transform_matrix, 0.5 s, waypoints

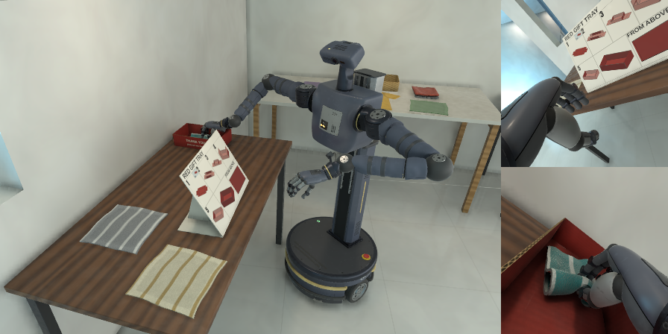R 438 -679 817, 29 -39 -87, 52 -70 49, 9, tips 11 36 124, 22 59 126, 4 61 126, -12 56 122, -28 58 109. L 471 193 912, 38 -19 -91, -81 41 -42, 47, tips 15 -16 125, 21 -78 126, 4 -78 126, -13 -78 122, -28 -81 110. Base. Camera 1259 1056 1703, -48 -72 -50, -83 56 -1
right matrix: 0.800 0.524 0.293 0.438 0.600 -0.699 -0.388 -0.679 0.002 0.486 -0.874 0.817; gripper: 0.009; thumb: 0.011 0.036 0.124; index: 0.022 0.059 0.126; middle: 0.004 0.061 0.126; ring: -0.012 0.056 0.122; little: -0.028 0.058 0.109
left matrix: -0.456 -0.807 0.376 0.471 -0.890 0.413 -0.193 0.193 0.000 -0.422 -0.906 0.912; gripper: 0.047; thumb: 0.015 -0.016 0.125; index: 0.021 -0.078 0.126; middle: 0.004 -0.078 0.126; ring: -0.013 -0.078 0.122; little: -0.028 -0.081 0.110
base: 0.000 0.000 0.000

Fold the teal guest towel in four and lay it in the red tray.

right matrix: 0.800 0.523 0.293 0.438 0.600 -0.701 -0.386 -0.679 0.004 0.485 -0.874 0.816; gripper: 0.018; thumb: 0.017 0.028 0.124; index: 0.021 0.065 0.125; middle: 0.003 0.064 0.125; ring: -0.012 0.068 0.121; little: -0.028 0.066 0.109
left matrix: -0.456 -0.807 0.376 0.471 -0.890 0.413 -0.192 0.193 0.000 -0.422 -0.906 0.912; gripper: 0.046
